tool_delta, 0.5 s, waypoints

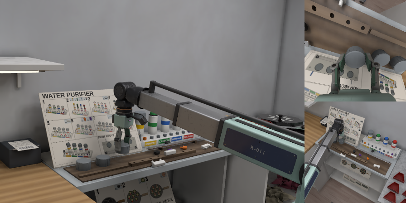R -96 431 1380, 0 100 0, -47 0 -88, 54. Base. Camera 495, 1 17 99, 100 -6 0

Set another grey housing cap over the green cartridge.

R484401377500501456490 B500500500
